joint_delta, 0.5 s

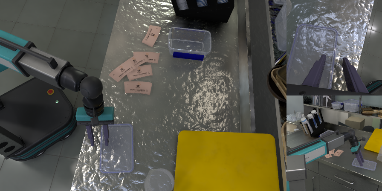R joints 64 96 135 -23 -83 61, 274 -681 53, -25 -36 -90, -82 57 0, 44. Torso joints 609. Camera 244 -955 991, 28 32 -90, 80 -60 3

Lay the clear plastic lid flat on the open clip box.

R503492503500509500500
